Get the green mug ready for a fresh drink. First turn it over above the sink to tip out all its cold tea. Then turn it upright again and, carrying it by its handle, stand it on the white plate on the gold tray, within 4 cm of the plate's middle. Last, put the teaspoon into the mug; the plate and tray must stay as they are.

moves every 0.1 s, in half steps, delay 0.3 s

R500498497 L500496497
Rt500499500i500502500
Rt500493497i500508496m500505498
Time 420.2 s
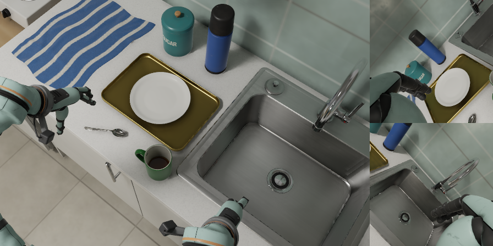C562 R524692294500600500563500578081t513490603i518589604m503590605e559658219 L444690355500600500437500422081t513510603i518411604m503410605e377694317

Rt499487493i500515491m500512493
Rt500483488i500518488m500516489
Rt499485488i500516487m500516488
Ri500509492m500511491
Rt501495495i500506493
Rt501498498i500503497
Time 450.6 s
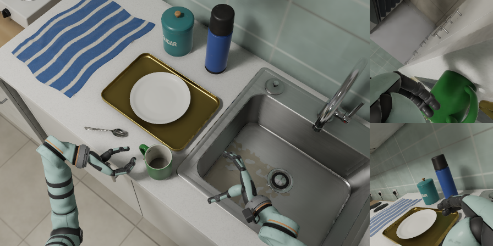C562 R525723330413538533534497594081t513476596i517603596m504603598e589712228 L468753358584512553454465582022t512478605i518444605m504444605e421790307

L514498514
L513496510
L508496506
L504496501
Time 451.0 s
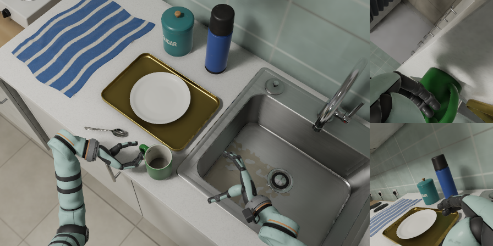C562 R525723330413538533534497594081t513476596i517603596m504603598e589712228 L472755363585512552455465582022t512478605i518444605m504444605e424789309

hold
hold
Lt501496500i500502500m500502500
Lt501494500i500504500m500505500
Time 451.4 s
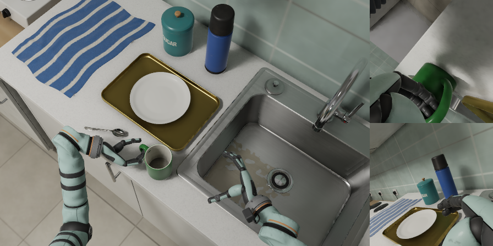C562 R525723330413538532534497594081t513476596i517603596m504603598e589712228 L475755365585512552455464582022t512478605i518444605m504444605e426789310

L499496496i500504500
Lt500495500i500505500m500505500
L500496497t500495500i500505500m500505500
Lt500495500i500505500m500505500
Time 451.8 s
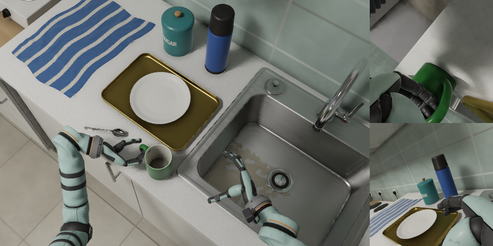C562 R525723330413538532534497594081t513476596i517603596m504603598e589712228 L475755365584512552455464582017t513475605i518445605m504446605e426789310

Lt500500499i500505500m500500499
Lt500492497i500504498m500503498
Lt502477490i499513494m500508496
Lt504466482i499520489m500512494
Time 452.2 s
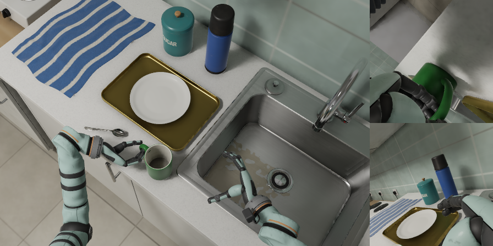C562 R525723330413538532534497594081t513476596i517603596m504603598e589712228 L475755365584512552455464582009t513471605i518450606m504450606e426789310

Lt503472487i499516493m500510496
Lt503474488
Lt504473486i500517492m501511495
Lt503474487i498516492
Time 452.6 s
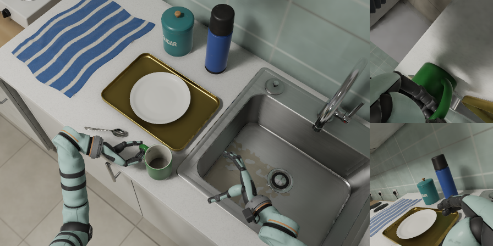C562 R525723330413538532534497594081t513476596i517603596m504603598e589712228 L475755365584512552455464582005t513469604i517452605m503451605e426789310

L499496499
L500484497499500499500t504474486i501517492
L499470496497500497500t506471484i503519491m501513494
L499458496496500493500t507468481i502522489m501514493
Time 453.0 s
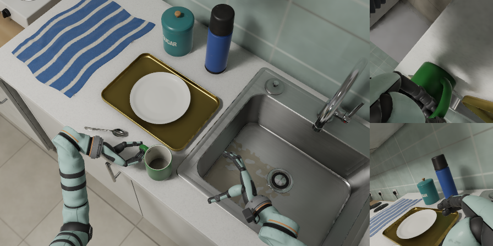C562 R525723330413538532534497594081t513476596i517603596m504603598e589712228 L475755365584512552454464582004t512468604i514453604m503450605e426789310

L499450501494500491500t507467480i499522488m501516491
L498446510493498493500e511478531
L498446521493494493500m499517491e518474533
L498462538496488493500t510467480i499518490m495518490e521478527
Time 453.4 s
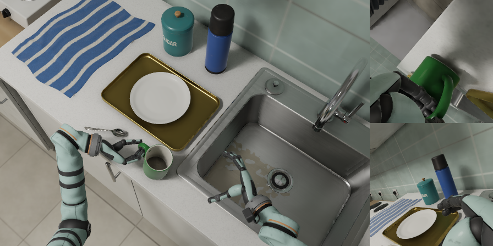C562 R525723330413538532534497594081t513476596i517603596m504603598e589712228 L475750365585511552454467582004t510467603i517453604m504449606e425787313

L498480549499486496500t514468480m495519489e527482522
L498490555499484499500
L497494557499482499500t516468480m496520488
L497496557501482499500m499520489
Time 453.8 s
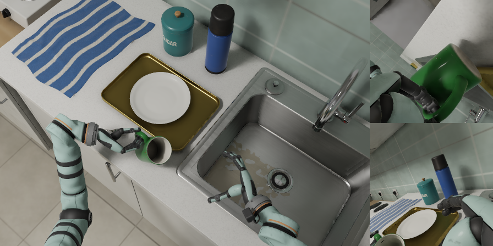C562 R525723330413538532534497594081t513476596i517603596m504603598e589712228 L474740373582509557447473581000t506466602i517456603m509449606e428781321

L497498557501482499500m500518490
L495498558500482500500t507476484i499515491m501508496e539476515
L497498557500482500500t507477485e541474516
L498498555500482500500e538472516
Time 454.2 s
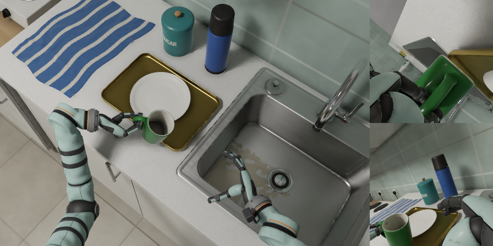C562 R525723330413538533534497594081t513476596i517603596m504603598e589712228 L473739387575508566438474574000t511457600i517460602m503456602e434776325

L498498555500482500500m501509496e535470516
L498498555501482501500t506478485i498515492e532468516
L498498555501484501500e528470517
L497500548500484500500e522474514
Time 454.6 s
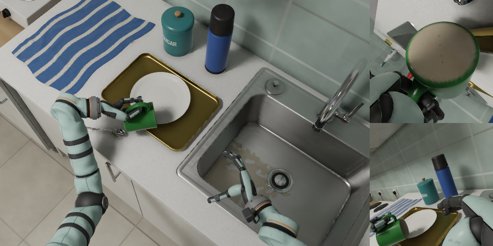C562 R525723330413538532534497594081t513476596i517603596m504603598e589712228 L472740399567508574430474567000t511456599i518460601m502456603e439772327

L497504540500486500500t506482488m502508497e515480510
L498506530501490501500e511486506
L498508518499492501500i499513492m502507496
L498506513499494501500t506482487m502508495
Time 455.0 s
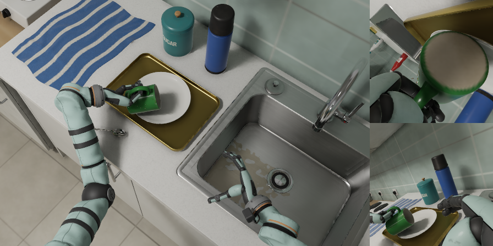C562 R525723330413538532534497594081t513476596i517603596m504603598e589712228 L472741412558508581423474558000t511451597i517463601m502459602e445766331

L500506508500496500500t505487492i499510495m501506497
L500504503500496500500t504493497i499506498m501503499
Lt503499500i500502500m502500500
Lt504498499i500503499m501501499
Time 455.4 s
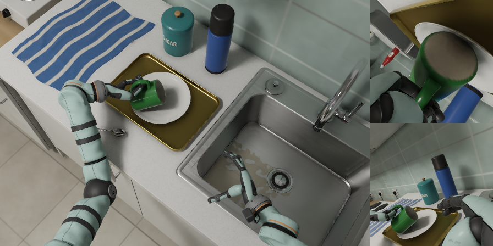C562 R525723330413538533534497594081t513476596i517603596m504603598e589712227 L471743418554509584420474554000t512451598i517463601m503459603e446763332

Lt504497499
hold
hold
L499496496
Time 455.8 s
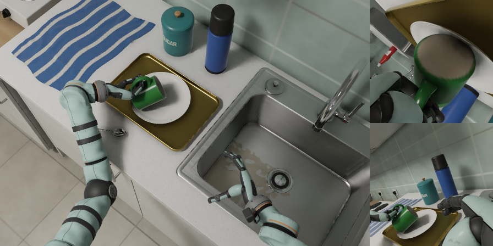C562 R526723330413538532534497594081t513476596i517603596m504603598e589712228 L471744419552509585419474553000t511452598i517463601m503458604e446764332

hold
L499496496
hold
hold
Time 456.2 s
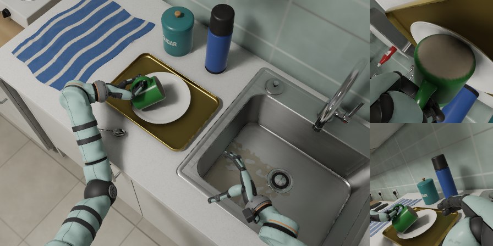C562 R525723330413538532534497594081t513476596i517603596m504603598e589712228 L471744418552509585419474553000t511452599i517463602m503458603e446764332

L501490499
L504486499
L506484497
L507484499t503496498i500504499m501503499
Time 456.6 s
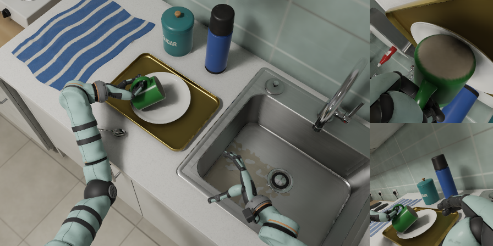C562 R525723330413538532534497594081t513476596i517603596m504603598e589712228 L471744418552509585419474553000t511452599i517463602m503458603e446764332

L516484502501496499500t504492496i499506497m501504498
L525486503504492499500t504489493i499508495m501506497
L538488507506488497500t505486491i499511494m501507496
L548490509506484494500t506483488i500512493m501508495e543498483
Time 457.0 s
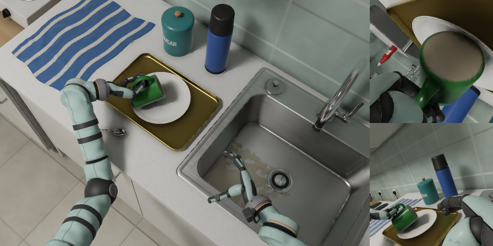C562 R525723330413538532534497594081t513476596i517603596m504603598e589712228 L472742419552509585419474553000t512452599i517463602m503458603e447763332

L552492510506482494500t506480486i499514492m501509495e545498481
L552490510507482496500i499514491e541498482
L552490510507482496500e538498482
L551492512506482494500e536496482
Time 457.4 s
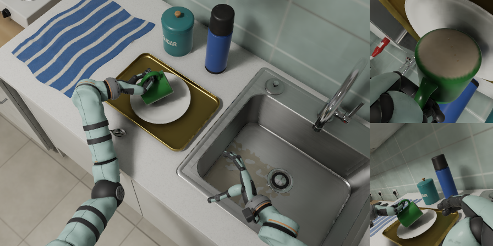C562 R525723330413538532534497594081t513476596i517603596m504603598e589712227 L480740422545505589414474544000t512451598i517463601m504459603e453762330

L551490512507482493500
L552490510507480496500m502508495e523500486
L552492510507480496500e513502490
L549492510506482494500e507500496
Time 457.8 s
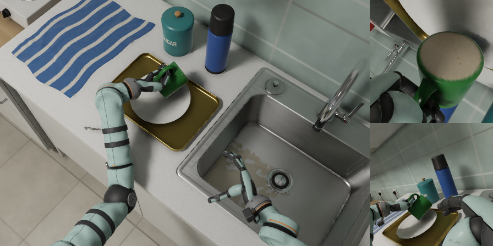C562 R526723330413538532534497594081t513476596i517603596m504603598e589712227 L491740426532499595408475531000t511450598i517464601m502460603e461762326

L541494508504486496500e504496499
L528496503504490496500e503496500
L510496499e494500503
L494500494499500499500m502507496e486506506
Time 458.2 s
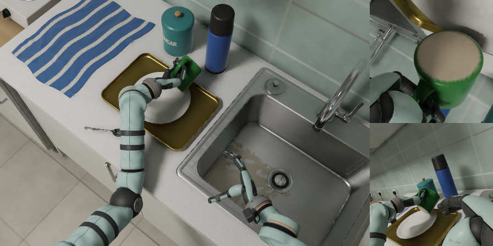C562 R526723330413538532534497594081t513476596i517603596m504603598e589712227 L503738429518494598404477517000t511449597i517465601m502460603e465762324

L482504493493502499500e477510508
L476506493492504497500
L472510491492506497500
L470508490490506498500
